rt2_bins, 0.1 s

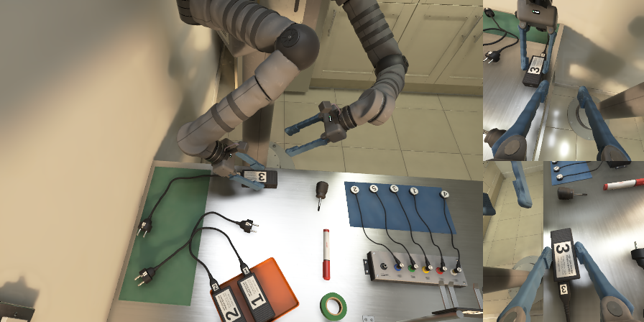R 462 -235 28, 32 63 -71, 89 -46 0, 49. L 423 -105 92, -35 -68 -64, -89 45 0, 64. Camera 854 -462 814, -50 22 -84, 41 91 0

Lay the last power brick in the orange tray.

0 131 127 136 128 127 125 175 128 128 128 128 128 128 123
